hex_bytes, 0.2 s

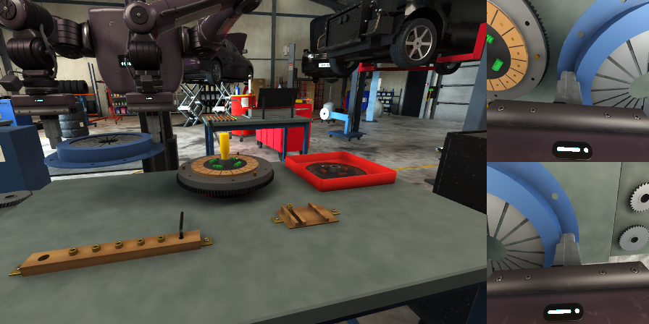R -474 124 580, 0 100 1, -98 0 -21, 0. L -241 124 633, 0 100 1, -97 0 -23, 0. Base. Camera 1135, 0 29 96, 100 1 0

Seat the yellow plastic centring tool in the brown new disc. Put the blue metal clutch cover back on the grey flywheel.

7FD7ED6ED800800800FFF7FD80B6E9800800800FF7800800800
